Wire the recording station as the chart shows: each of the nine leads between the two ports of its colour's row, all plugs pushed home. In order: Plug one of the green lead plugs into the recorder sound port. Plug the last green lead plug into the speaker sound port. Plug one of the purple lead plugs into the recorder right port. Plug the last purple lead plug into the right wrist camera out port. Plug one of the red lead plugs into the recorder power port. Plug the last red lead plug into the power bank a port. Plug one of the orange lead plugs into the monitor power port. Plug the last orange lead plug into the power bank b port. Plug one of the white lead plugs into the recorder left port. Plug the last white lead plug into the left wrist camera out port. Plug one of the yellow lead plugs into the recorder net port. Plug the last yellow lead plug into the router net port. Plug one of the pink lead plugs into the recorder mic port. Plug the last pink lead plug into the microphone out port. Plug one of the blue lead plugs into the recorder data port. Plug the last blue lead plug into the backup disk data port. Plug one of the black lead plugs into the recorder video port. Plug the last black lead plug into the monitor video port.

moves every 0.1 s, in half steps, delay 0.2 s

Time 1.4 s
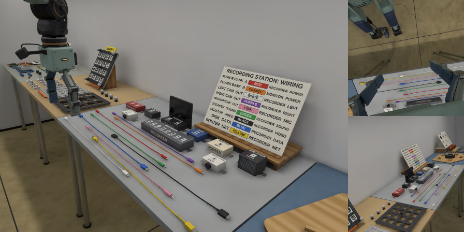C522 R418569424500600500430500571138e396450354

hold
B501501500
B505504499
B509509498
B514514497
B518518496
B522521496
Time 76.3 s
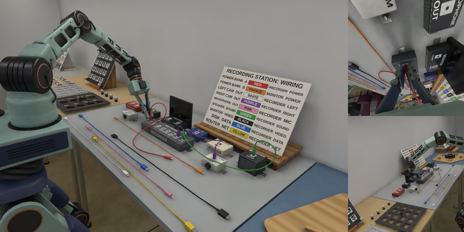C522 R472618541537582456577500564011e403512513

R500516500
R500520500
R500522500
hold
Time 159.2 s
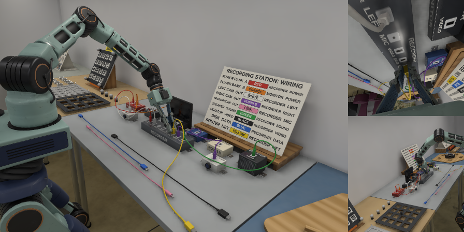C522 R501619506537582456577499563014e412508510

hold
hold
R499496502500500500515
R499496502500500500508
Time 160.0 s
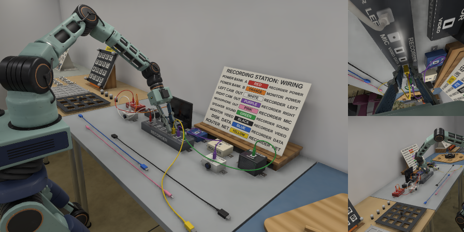C522 R501619506536582456577499563022e412507509

R494482508
R485462516500498500500
R481440523505490503500
R481426523508480508500
R487412514511468512500
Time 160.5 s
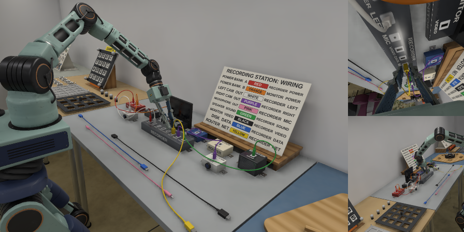C522 R499613508537583457576499565022e409501507

R493414496513458517538
R499436463514454521500
R505462431514452521500
R506482418510450524500
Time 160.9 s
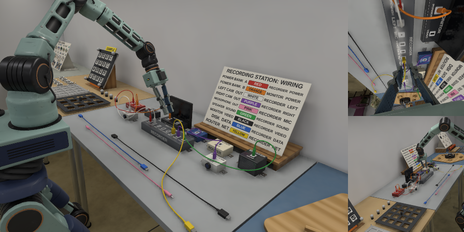C522 R496595510537590476556499583028e409479489

R506492418509450527500
R505498422507452527500
R505500422504450526500
R504500425502448526500
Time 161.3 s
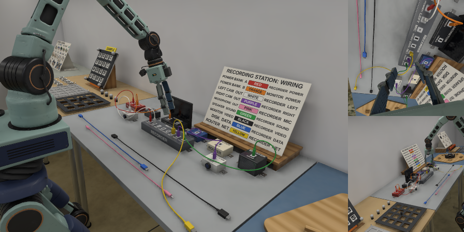C522 R497591492525597495521500598060e421466465

R504502425499450527500
R504504427497450528500
R504506427495448528500
R504506427490448525500
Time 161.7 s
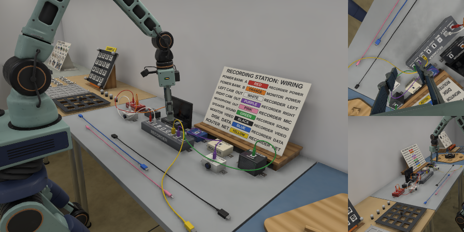C522 R498591475507600501483500599060e431466453

R504506427487448524500
R503506429487448524500
R504508427485448522500
R506508426480450519500
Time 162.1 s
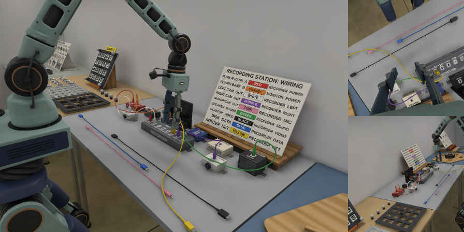C522 R499592459488599493445500584060e441471450

R506508426478450518500
R505508429477450514500
R506508426476448512500
R506510424476448510500
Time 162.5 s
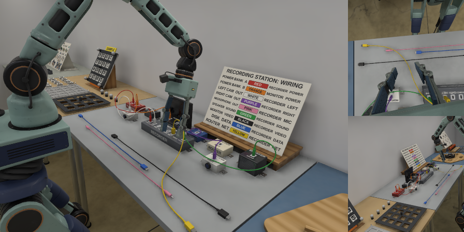C522 R501594443480594472418499557060e447475451

R508512424473450509500
R506514424473450507500
R508514424472448503500
R509516419473448499500
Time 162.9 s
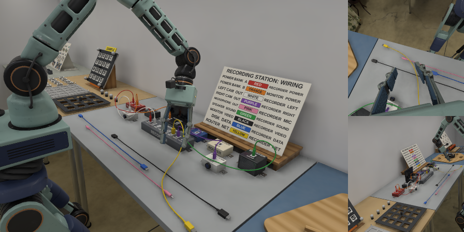C522 R503597427489585449402499521060e448477453

R511520419472450497500
R513524419474450494500e495520553
R512526423475452492500e499534568
R506524441482464492500e502540567
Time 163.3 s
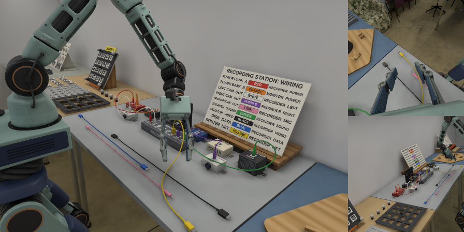C522 R505601409512573433402500482060e447479461

R504522460488474495500e501548572
R507518469490480494500e500560581
R505516470490482494500e502564574
R502516468492482494500e515548535
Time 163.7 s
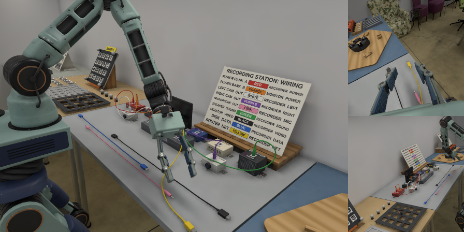C522 R506606396532564430409500458060e447489476

R500528461493482496500
R503540456495482495500
R505540464497488497500
R503532479
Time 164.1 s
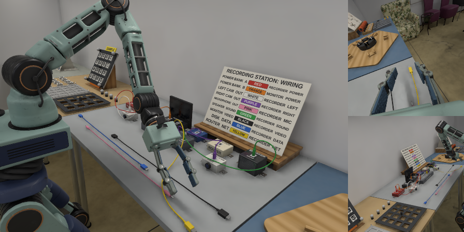C522 R507611388543558431415499447060e456497474

R501520487
R500512492
hold
R500500500
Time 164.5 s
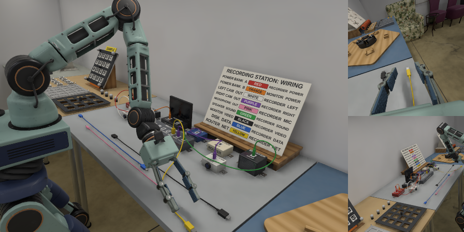C522 R507617383546557432417500444060e461501470

hold
R500500498
hold
hold
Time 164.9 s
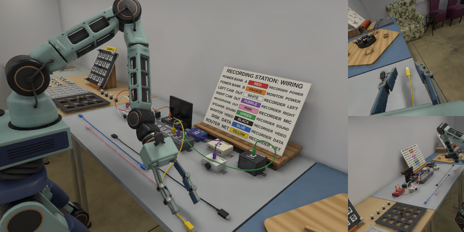C522 R507618383546557432417500444060e461501470

hold
R503510497500500500461
R506522492
R508532490
R506534490
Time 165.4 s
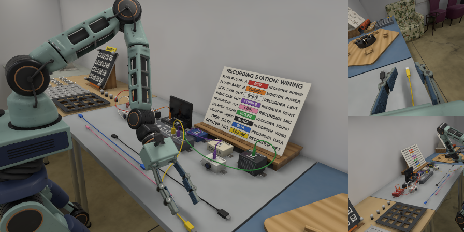C522 R508619382546557432417500444053e463503469

R506536492501502498500
R504536493
R503528495500500500500
R501520498
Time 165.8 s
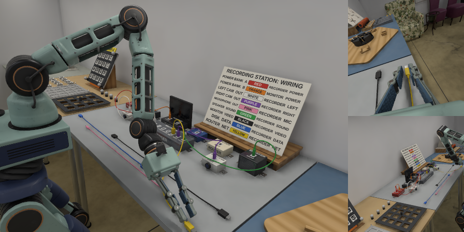C522 R509627380546557432417501445021e468510467

R502510500
R502506500
Re499504504
hold
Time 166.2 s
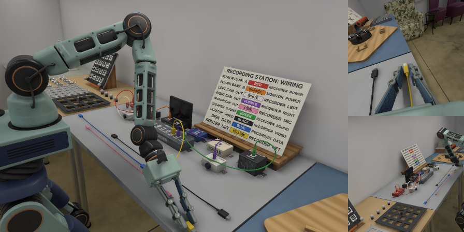C522 R510631380546557432417500445021e470513466

hold
hold
R498500500500500500479
hold
hold
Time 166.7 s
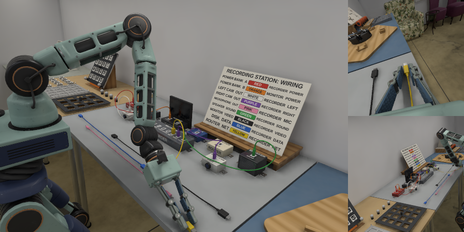C522 R510631379546557432417500445021e469514467

R502500500
hold
hold
hold
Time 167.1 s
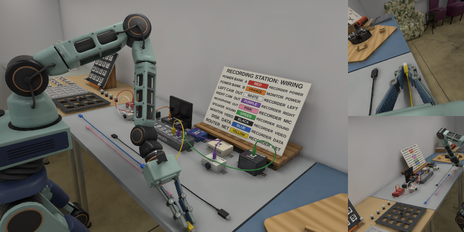C522 R510631379546557432417500445014e469514467

hold
R500480502
R501458504502502501500
R502444510505512503500
R503440512508524506500e447470567
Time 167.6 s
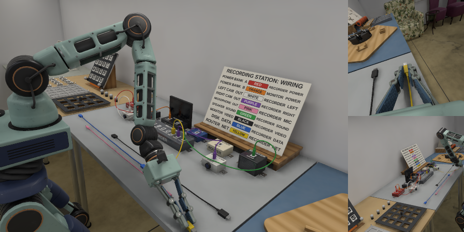C522 R510628380545557432417500445014e467509467

R501446514508526508500e444500588
R501464514505518505500e458518572
R506484515504510501500e475522548
R508494515504508501500e494488500
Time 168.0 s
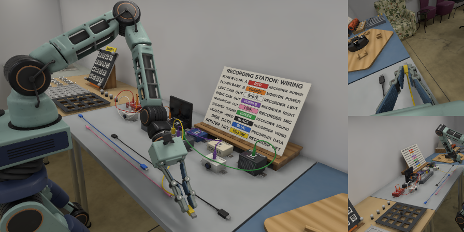C522 R510616382532563430409500458014e457506481

R505492511504508501500e508446449
R502484508504510501500
R502482508504510501500
R502484510505510503500
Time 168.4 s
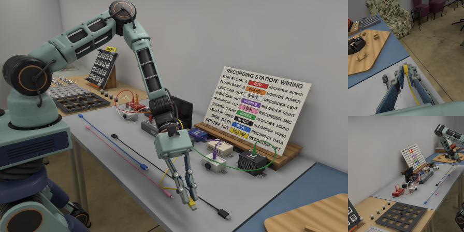C522 R512614385528565430407501463014e457498474

R504486509507510502500
R504488509506510500500
R505484511504512501500
R510472531511526503500
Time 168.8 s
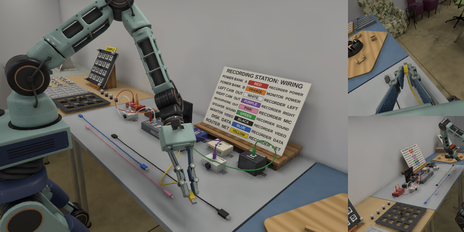C522 R512610388522569431404501471014e456490464

R517458551521542503500
R520456565528550503500
R521462569529550501500
R523468568529550499500
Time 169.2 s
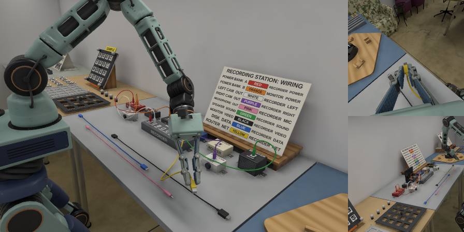C522 R516603396505576435400501493014e456483450

R525472566528552495500
R527476565527552491500
R527478567526552489500
R525480566524552488500
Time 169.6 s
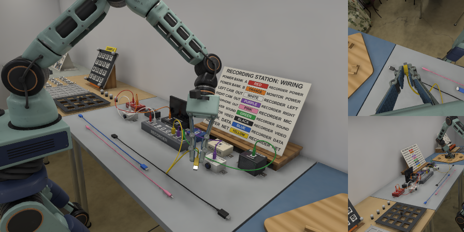C522 R521595411485588454405501532014e460484444

R527482565523552486500
R529484565520554483500
R527484565518554481500
R527486565517552477500
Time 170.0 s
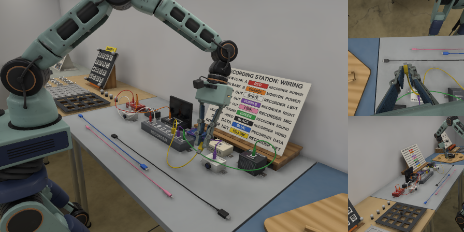C522 R527591426481596478425500566014e461486441

R529486565515550476500
R529486565513552476500
R529488567510552475500
R529488565508550473500
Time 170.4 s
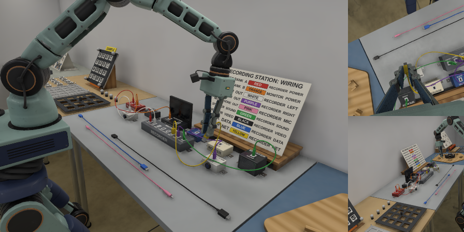C522 R533587440492600495457501590014e457482443

R529488565506552474500
R531488566501552473500
R532490568498550474500
R530490571495550472500
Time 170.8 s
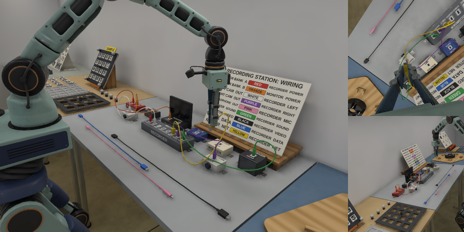C522 R539585455511599500496500600014e451478451

R530494571493550473500
R533500574492552475500
R534506576488550476500
R531522573486548477500
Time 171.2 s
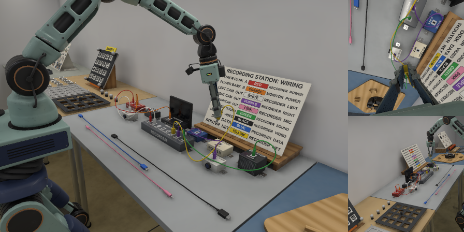C522 R545583471529595489535500594014e447483468

R526544564486548477500
R516574537485544481500
R505594511485540483500
R500592500491526488500
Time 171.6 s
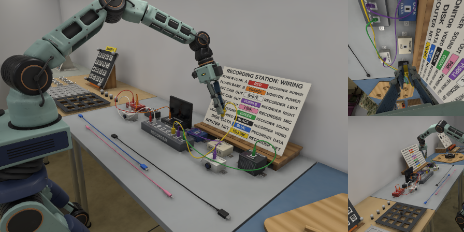C522 R552590485535588468567501574014e447503489

R500580498
R500560498
R500542498
R499524502
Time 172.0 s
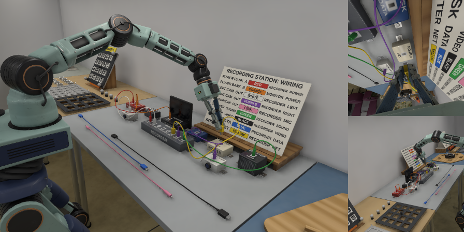C522 R552609486535583457578500563014e450518495

R498514500
R500506500
R500502500
hold
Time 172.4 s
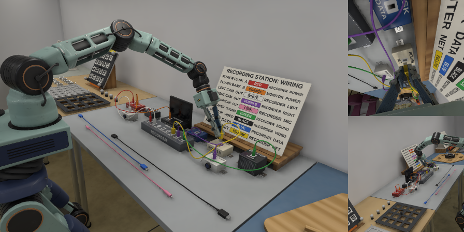C522 R552614486535583457578500563014e450520495

hold
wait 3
R502506500
R504510499502500500500
R502512500
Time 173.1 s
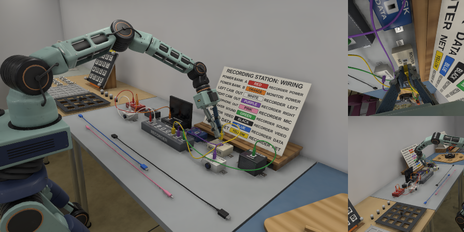C522 R552614486535583457578500563014e450520495

R500510500
R500510500
R500510500
R500512500
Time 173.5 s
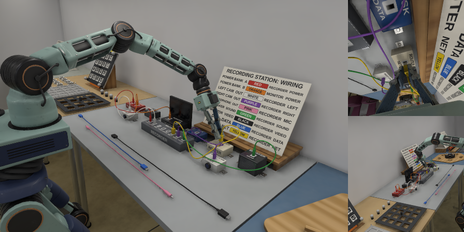C522 R552617486535584458578499563014e451521495

R500512500
R500510500
hold
hold
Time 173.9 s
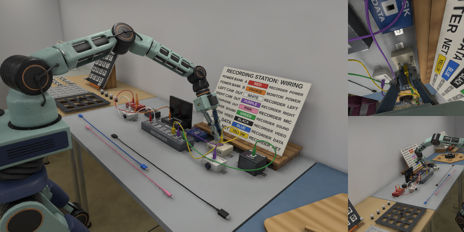C522 R552618486536583458578499563014e451523495

R502512500
R502518500
R502522500
R502524500
R502522500
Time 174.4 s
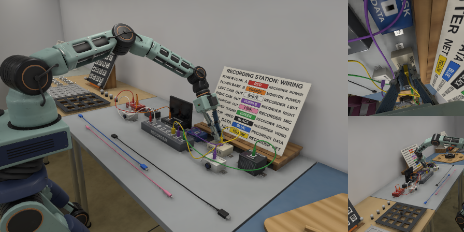C522 R552619486536583457578499563014e451524495

R502516500
R502508500
R501500498
R501498498
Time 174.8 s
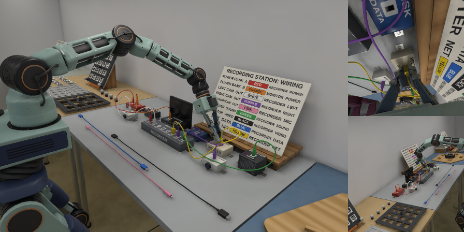C522 R552620486536583457578499563014e451524496

hold
hold
R502498500500500500515
R502498500500500500508
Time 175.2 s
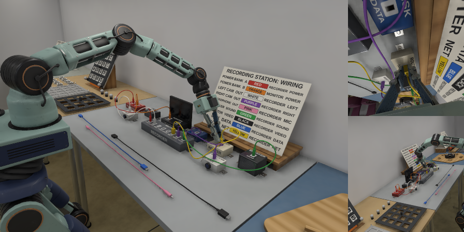C522 R552620486535584458578499563014e451523495

hold
hold
hold
hold
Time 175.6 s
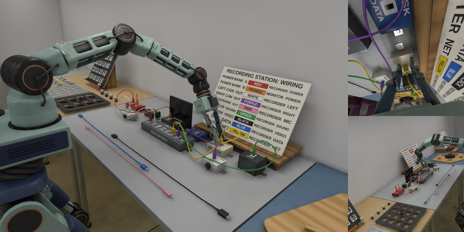C522 R552620486535584458578499563029e452523495

hold
hold
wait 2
R492482508
R486460518500498500500
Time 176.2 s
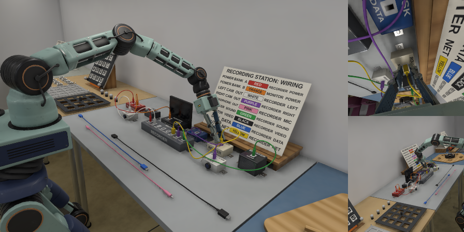C522 R552620486535584458578499563022e452523495

R481438523505488503500
R481430521509476510500
R488422517512462516500
R490424509515452519538
